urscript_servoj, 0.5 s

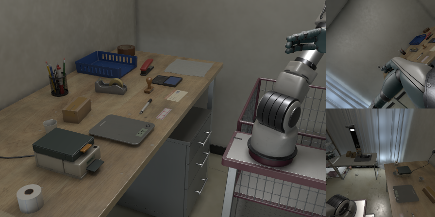R joints 24 -43 53 129 126 -80 2, 526 -41 1344, 88 -47 -11, -47 -88 3, 96, tips 15 -12 123, 21 106 124, 4 106 125, -13 107 122. Camera 1393 -60 1579, -82 -35 -45, -39 92 1
servoj([0.4181, -0.7461, 0.9180, 2.2441, 2.1938, -1.3902, 0.0342])
rq_move(0)
set_thumb([0.015, -0.012, 0.123])
set_index([0.021, 0.106, 0.124])
set_middle([0.004, 0.106, 0.125])
set_ring([-0.013, 0.107, 0.122])

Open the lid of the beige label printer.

servoj([0.4252, -0.7117, 0.8897, 2.2345, 2.1685, -1.3721, 0.0107])
